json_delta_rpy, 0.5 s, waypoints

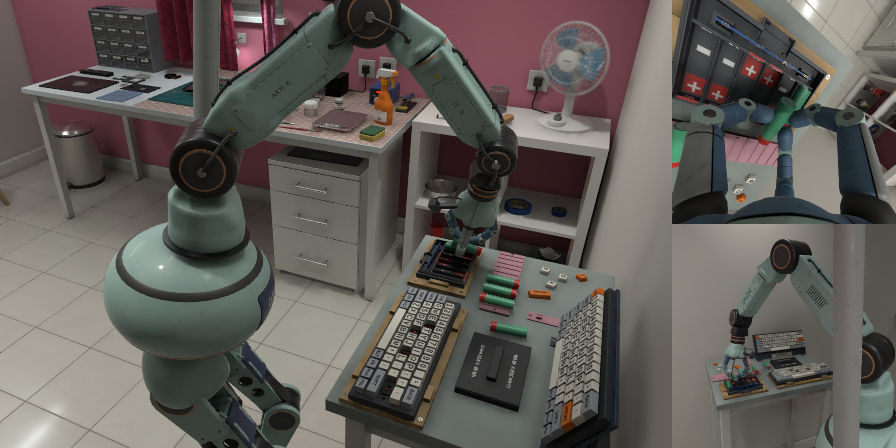R 482 92 45, -9 26 -96, 39 90 20, 17, tips 0 -21 133, 10 8 132, -13 9 131. Base. Camera 224 -928 675, -1 87 -50, 100 2 0

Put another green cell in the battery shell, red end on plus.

{"arm": {"position": {"x": -13.8, "y": 10.6, "z": -2.7}, "rotation": {"roll": 1.4, "pitch": 0.1, "yaw": -3.0}, "grip": 0.02, "thumb": {"thumb_x": 0.0, "thumb_y": 4.4, "thumb_z": -2.1}, "index": {"index_x": -2.5, "index_y": -4.4, "index_z": -2.5}, "middle": {"middle_x": 1.4, "middle_y": -2.9, "middle_z": -1.4}}}
